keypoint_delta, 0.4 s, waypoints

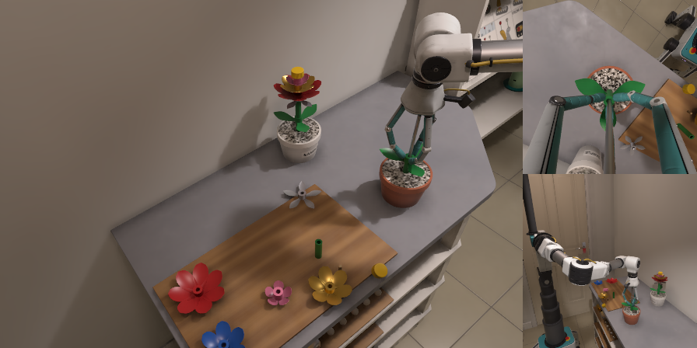R 289 678 694, 0 100 0, -77 0 -63, 15, tips 0 -15 199, 12 6 198, -12 6 198. Base. Camera 1593, -6 71 70, 100 8 0

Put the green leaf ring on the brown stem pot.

R500502500489501491512501510t500509497i489492495m510493496
